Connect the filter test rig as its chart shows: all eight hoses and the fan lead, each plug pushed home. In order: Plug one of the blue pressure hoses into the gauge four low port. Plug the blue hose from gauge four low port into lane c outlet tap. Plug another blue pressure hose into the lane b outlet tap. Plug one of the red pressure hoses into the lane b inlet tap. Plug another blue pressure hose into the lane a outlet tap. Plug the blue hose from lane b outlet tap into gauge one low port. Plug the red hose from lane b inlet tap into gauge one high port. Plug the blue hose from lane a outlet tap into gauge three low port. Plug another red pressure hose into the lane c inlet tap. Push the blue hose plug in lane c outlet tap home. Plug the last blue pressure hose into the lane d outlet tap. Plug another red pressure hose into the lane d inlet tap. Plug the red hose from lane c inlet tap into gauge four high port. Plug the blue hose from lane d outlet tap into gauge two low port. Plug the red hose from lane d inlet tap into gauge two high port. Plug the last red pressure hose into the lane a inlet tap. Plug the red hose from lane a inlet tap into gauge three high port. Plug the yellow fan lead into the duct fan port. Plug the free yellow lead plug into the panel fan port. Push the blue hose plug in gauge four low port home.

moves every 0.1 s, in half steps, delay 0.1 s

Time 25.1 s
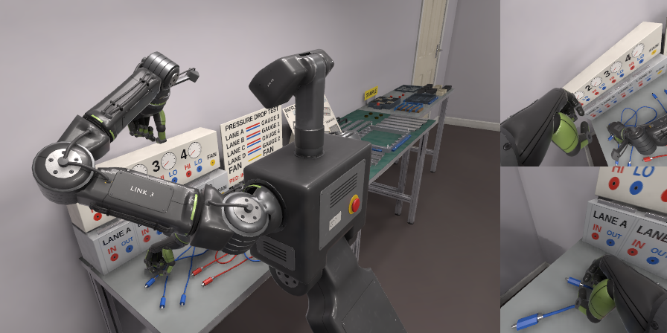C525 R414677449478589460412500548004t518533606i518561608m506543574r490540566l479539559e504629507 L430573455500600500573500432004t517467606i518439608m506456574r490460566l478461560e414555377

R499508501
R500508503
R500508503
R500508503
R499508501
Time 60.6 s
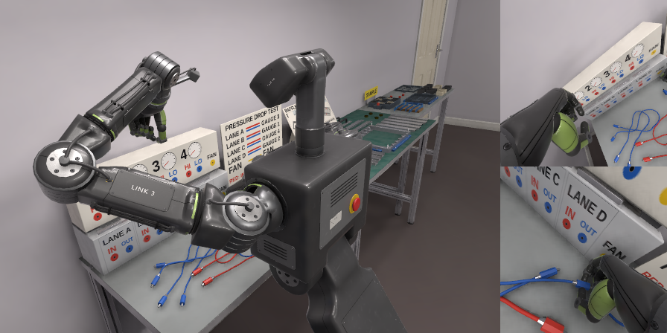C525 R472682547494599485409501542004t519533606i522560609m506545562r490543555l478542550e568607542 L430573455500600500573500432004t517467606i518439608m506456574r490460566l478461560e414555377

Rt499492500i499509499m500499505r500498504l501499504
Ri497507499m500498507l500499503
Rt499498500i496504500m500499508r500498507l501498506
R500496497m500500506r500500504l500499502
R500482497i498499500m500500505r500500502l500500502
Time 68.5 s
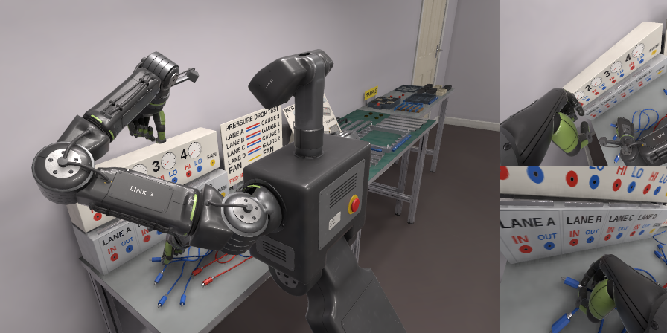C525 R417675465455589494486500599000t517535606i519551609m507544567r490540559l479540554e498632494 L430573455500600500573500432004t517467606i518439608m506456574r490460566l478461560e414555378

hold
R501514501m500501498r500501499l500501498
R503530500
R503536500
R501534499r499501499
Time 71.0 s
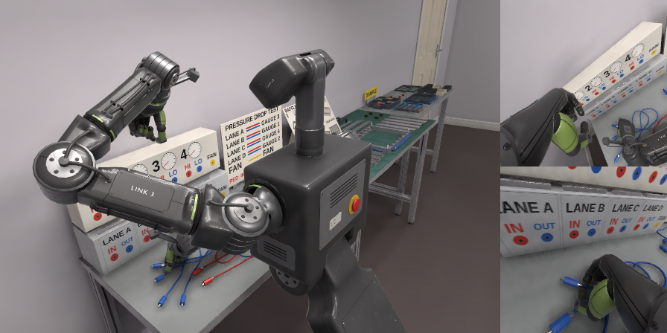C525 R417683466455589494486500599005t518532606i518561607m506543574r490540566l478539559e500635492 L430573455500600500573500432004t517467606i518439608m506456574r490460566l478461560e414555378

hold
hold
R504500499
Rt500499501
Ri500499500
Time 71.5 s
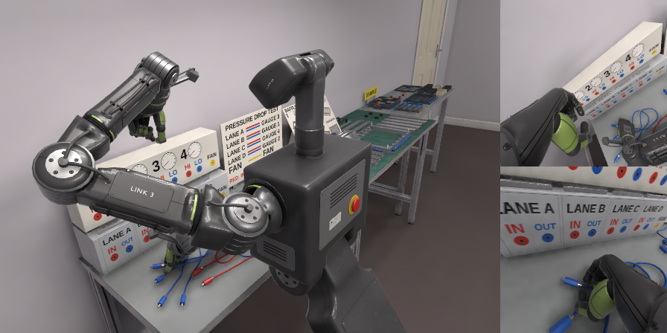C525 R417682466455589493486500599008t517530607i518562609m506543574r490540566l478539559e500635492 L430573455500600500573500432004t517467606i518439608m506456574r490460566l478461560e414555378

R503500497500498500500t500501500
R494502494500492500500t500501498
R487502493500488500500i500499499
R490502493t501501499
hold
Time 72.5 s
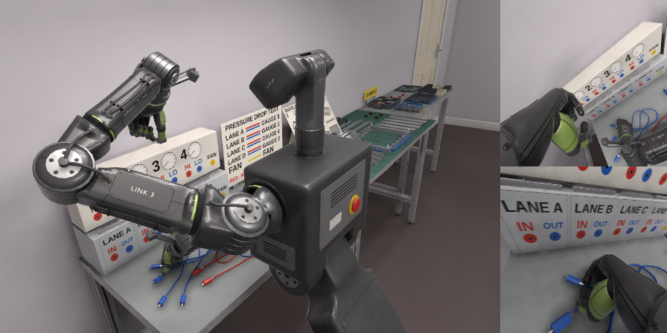C525 R415683464456589490480500598001t517534606i519558607m506543574r490540566l478539559e499635492 L430573455500600500573500432004t517467606i518439608m506456574r490460566l478461560e414555377

Rt500503500i500496500
Ri500495500
Rt500498500i501495500
Rt500502499i500497499
Rt501508496i502493496m500500498r500501498l500500498
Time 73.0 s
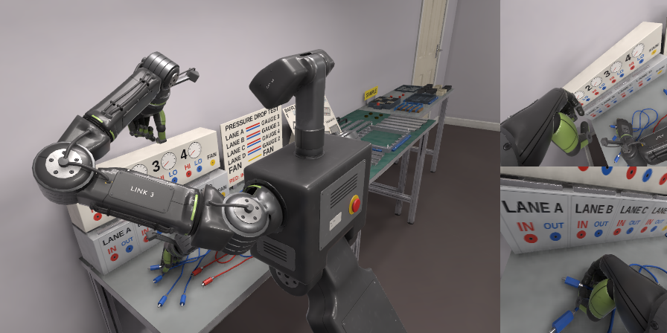C525 R414683464456589491480500598000t518535607i519553608m506543574r490540566l478539559e499635492 L430573455500600500573500432004t517467606i518439608m506456574r490460566l478461560e414555378

Rt501513493i502490493m500500497r500500497l501500497
Rt501513493i502489493m500500497r500500497
Rm500500497r500500497l501501497
Rm500500497r500500497
Rm500500497r500500497l500500498
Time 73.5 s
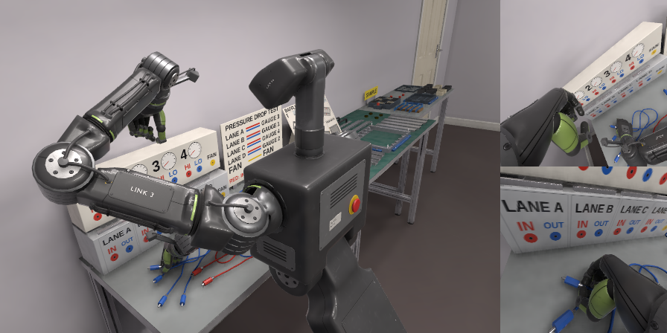C525 R414683464456589491480500598000t518537606i519552607m506543570r490540562l479540556e499635492 L430573455500600500573500432004t517467606i518439608m506456574r490460566l478461560e414555378

Rt501513493m500500497r500500497l500500498
Rm500500497l500500498
Rm500500497r500501497l500501498
Rt501512494
Rt501509496i501494496m500500501r500500501l500500501
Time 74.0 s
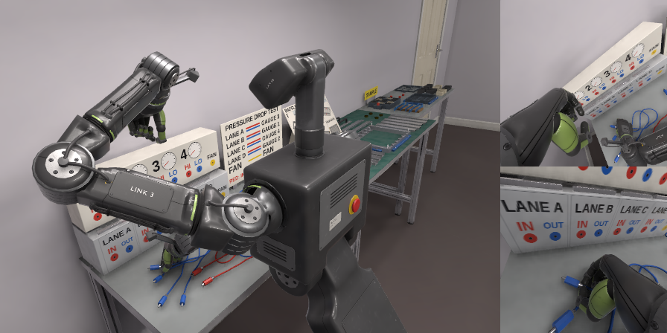C525 R414683464456589491480500598000t518537606i519552607m506543565r490541558l479541552e499635492 L430573455500600500573500432004t517467606i518439608m506456574r490460566l478461560e414555378

Rt500502499i500502499m500500502r500499504l501498503
Rt500497500i499508500m500500507r500500508l500499506
Rt500496501i499509501r500500506l500500504
Rt500495501i499508501l500500503
Rt499496501i499506501m500500502r500500502l500500502
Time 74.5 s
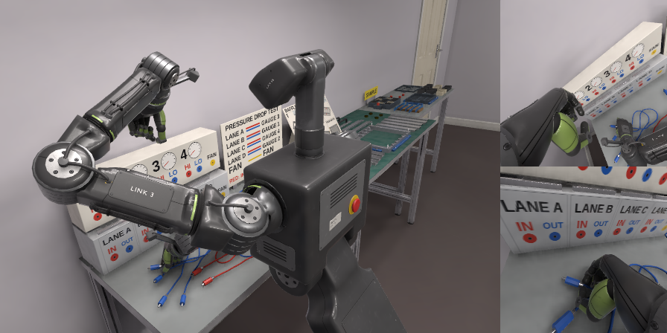C525 R415683464456589491480500598002t518534606i518560607m506543572r490540565l479540558e499635492 L430573455500600500573500432004t517467606i518439608m506456574r490460566l478461560e414555378

Rt499496501m500500502
R500498497i499503501m500500502
R496498496
R489500494i499501501
R492500494i500500501
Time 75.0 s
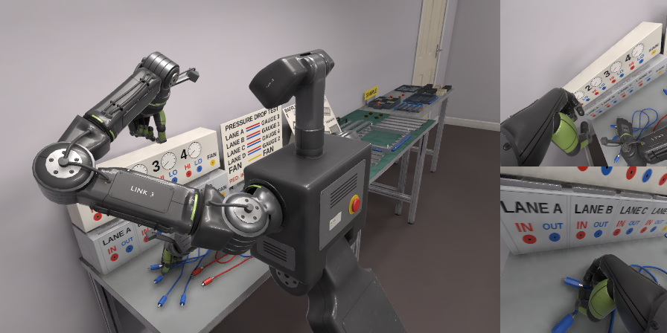C525 R414683464456589491480500598007t517532606i518564608m506543574r490540566l478539559e498634491 L430573455500600500573500432004t517467606i518439608m506456574r490460566l478461560e414555378

R496500496t501500500i500499500
Rt501506497i501494497m500500498r500500498l501500499
Rt502511495i502490495m500500497r500500497l501500497
Rt502513494i502489494m500500497
Rt501510496i501493497m500500497r500500497l500500497
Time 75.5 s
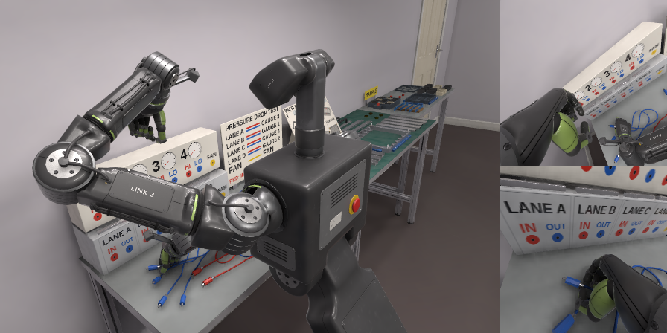C525 R413683464456589491480500598000t518537604i519557604m506543571r491540564l479539557e498634490 L430573455500600500573500432004t517467606i518439608m506456574r490460566l478461560e414555377

Rt500494502i499505504m500500502r500500502l500500502
Rt500493503i499506504m500500502l500500502
Rt499491504i498507504
Ri499503501m500500502l500500502
Rt499495503
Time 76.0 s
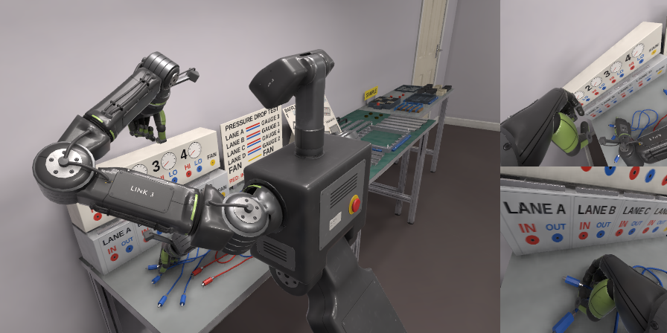C525 R412683464456589491480500598004t518533606i518561608m506543572r491540565l479539558e498634490 L430573455500600500573500432004t517467606i518439608m506456574r490460566l478461560e414555378

hold
Rt499497501
R503500494
R503498492
R502498487500502500500
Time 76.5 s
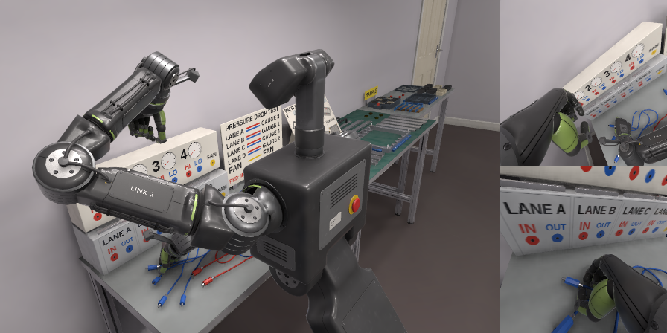C525 R413683464456589491480500598006t518531607i518562608m507543574r491540565l479539560e498634490 L430573455500600500573500432004t517467606i518439608m506456574r490460566l478461560e414555378

R497500489t499498500i500499500
R496500493t499499500
R497502497
Rt501499500
Rt502500500
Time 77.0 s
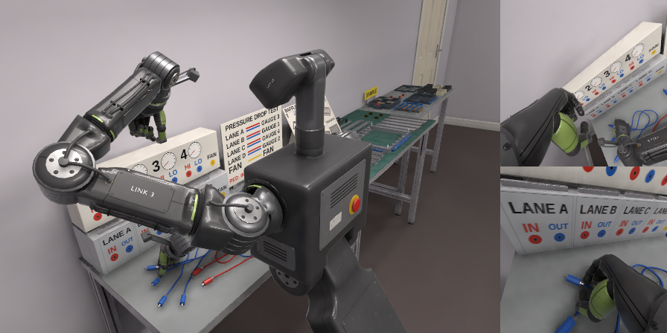C525 R412683462456589491481500598006t516531606i518562608m507543574r491540565l479539560e497634488 L430573455500600500573500432004t517467606i518439608m506456574r490460566l478461560e414555378

Rt502500499
hold
Rt502501499
hold
hold
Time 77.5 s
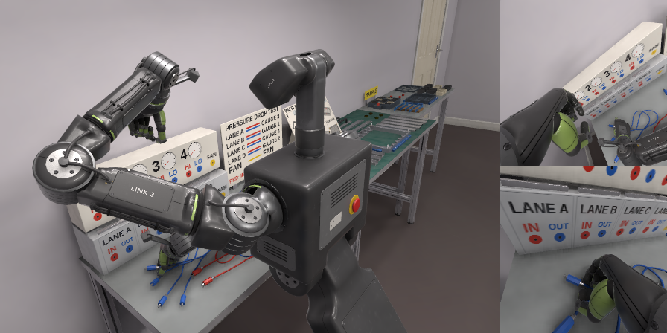C525 R412683462456589491481500598005t518532605i518561608m507543574r491540565l479539560e497634488 L430573455500600500573500432004t517467606i518439608m506456574r490460566l478461560e414555378

hold
hold
hold
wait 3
Rt499500500
hold
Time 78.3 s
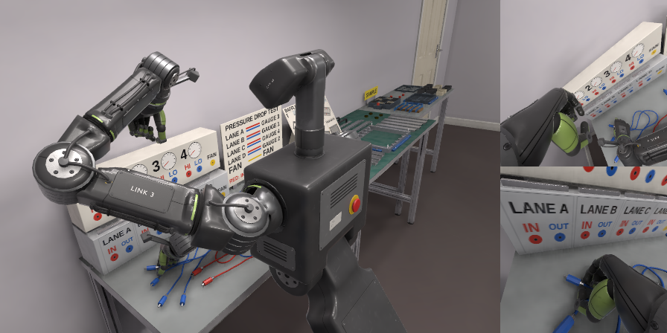C525 R412683462456589491481500598005t518532605i518561608m507543574r491540565l479539560e497634488 L430573455500600500573500432004t517467606i518439608m506456574r490460566l478461560e414555378

hold
hold
hold
hold
hold
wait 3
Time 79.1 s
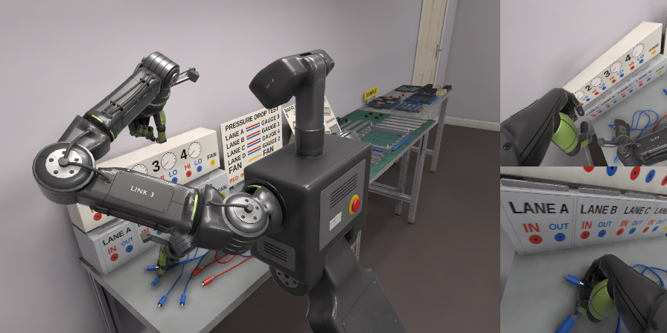C525 R412683462456589491481500598005t518532605i518561608m507543574r491540565l479539560e497634488 L430573455500600500573500432004t517467606i518439608m506456574r490460566l478461560e414555378

hold
Rt499501500
hold
Ri500499501
hold
hold
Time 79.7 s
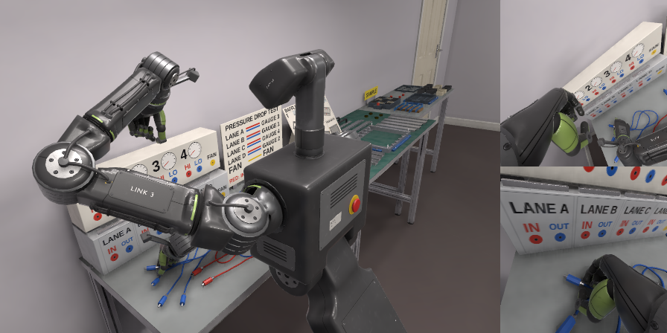C525 R412683462456589491481500598004t517533605i518561608m507543574r491540565l479539560e497634488 L430573455500600500573500432004t517467606i518439608m506456574r490460566l478461560e414555378

Ri500500501
hold
hold
hold
hold
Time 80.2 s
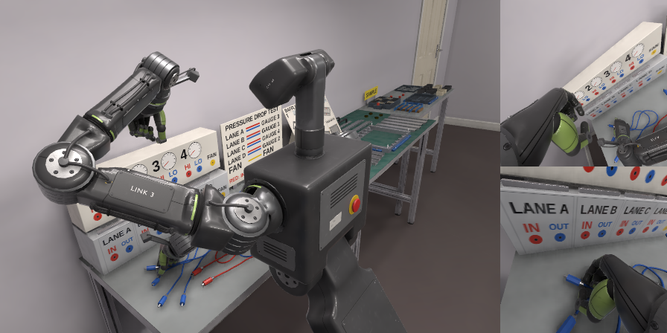C525 R412683462456589491481500598004t517533605i518561608m507543574r491540565l479539560e497634488 L430573455500600500573500432004t517467606i518439608m506456574r490460566l478461560e414555378

Rt501500500
hold
Ri499501500
hold
Rt499500500
hold
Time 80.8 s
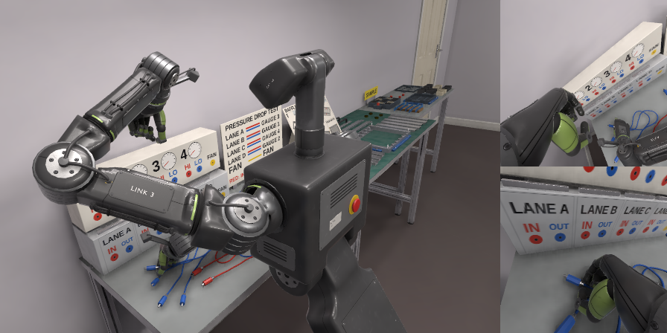C525 R412683462456589491481500598004t518533605i518561608m507543574r491540565l479539560e497634488 L430573455500600500573500432004t517467606i518439608m506456574r490460566l478461560e414555378

hold
hold
hold
hold
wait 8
R503496500i499501501
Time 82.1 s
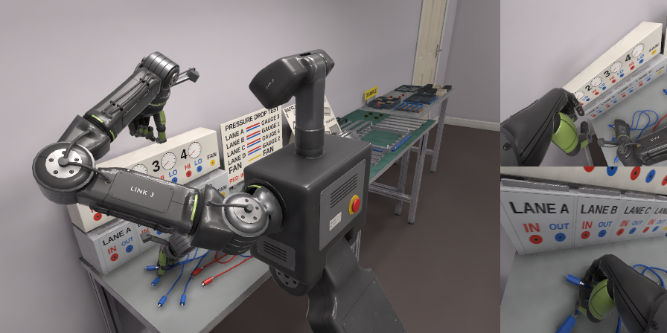C525 R412683462456589491481500598004t517533605i518561608m507543574r491540565l479539560e497634488 L430573455500600500573500432004t517467606i518439608m506456574r490460566l478461560e414555378

R503484500
R503470500
R503458500t500500501i500500499
R503458500i500499499e491482508
R503476500e493486504
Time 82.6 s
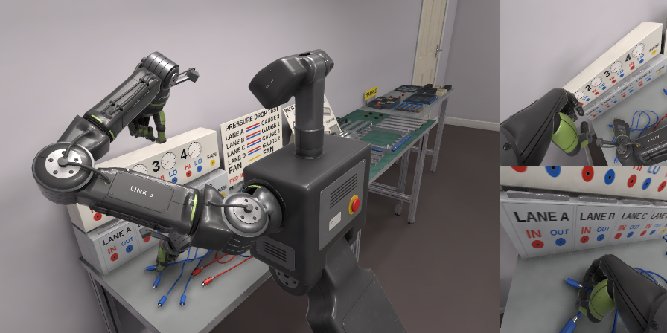C525 R412676462456589491481500598004t517533606i518562608m507543574r491540565l479539560e496631490 L430573455500600500573500432004t517467606i518439608m506456574r490460566l478461560e414555378

R501492501
hold
hold
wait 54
R503504497
R503512494501502501500
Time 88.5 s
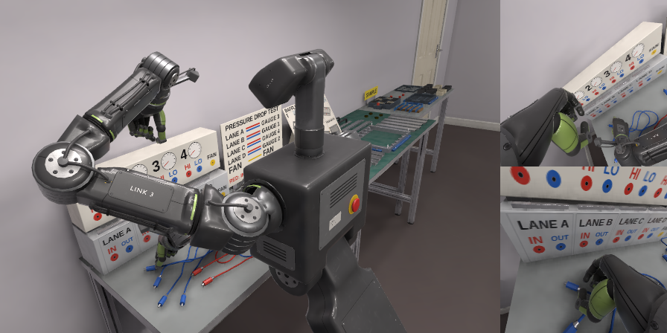C525 R412675462456589491481500598004t517533606i518561608m507543574r491540565l479539560e496631490 L430573455500600500573500432004t517467606i518439608m506456574r490460566l478461560e414555378

R502516493
R502516493
R503516500
R501518507499502501500
R501516510
